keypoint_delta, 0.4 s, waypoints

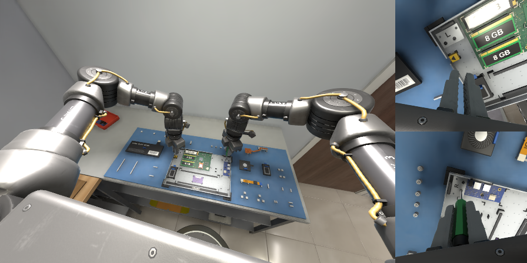R 159 575 381, 0 100 0, 27 0 -96, 16. L -117 594 395, -8 99 -6, 61 0 -79, 9. Base. Head 14 48. Camera 692, 0 74 67, 100 0 0

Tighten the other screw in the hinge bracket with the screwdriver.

R500502500522500482478500519 L500500501503501495498501503 E499500
